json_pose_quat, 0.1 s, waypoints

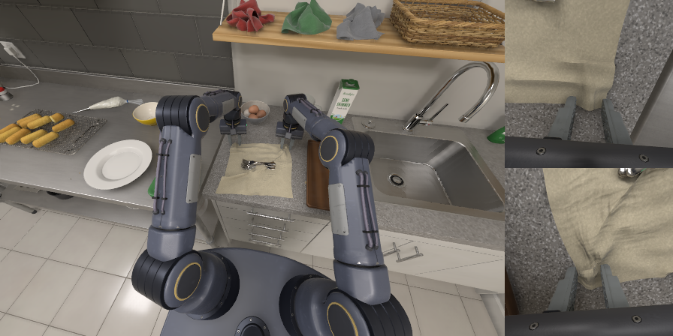R 645 -23 13, 0 0 -100, -2 100 0, 28. L 621 213 13, 0 0 -100, -21 98 0, 30. Base. Head 11 54. Camera 46 15 636, 58 12 -81, 20 -98 0
{"right": {"position": [0.645, -0.023, 0.013], "rotation": [0.001, 0.010, -1.000, 0.001], "gripper": 0.028}, "left": {"position": [0.621, 0.213, 0.013], "rotation": [0.000, 0.107, -0.994, 0.001], "gripper": 0.030}, "base": [0.000, 0.000, 0.000], "head": [0.199, 0.937]}

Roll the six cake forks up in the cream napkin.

{"right": {"position": [0.645, -0.019, 0.012], "gripper": 0.024}, "left": {"position": [0.622, 0.210, 0.011], "rotation": [0.000, 0.106, -0.994, 0.001], "gripper": 0.023}, "base": [0.000, -0.001, 0.001]}
